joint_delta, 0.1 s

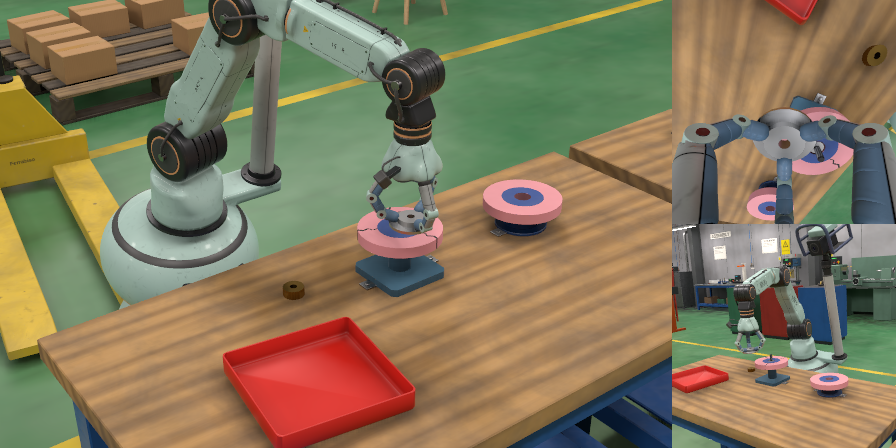R joints -15 17 76 -3 77 -155, 500 132 1005, -1 0 -100, -99 16 1, 38, tips 0 -26 132, 23 14 132, -23 14 132. Torso joints 144. Base. Camera 1614 -777 1786, -72 49 -48, 57 82 -2

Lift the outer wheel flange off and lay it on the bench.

R536572381501542507486t500512493i485492491m516491490 B500500500
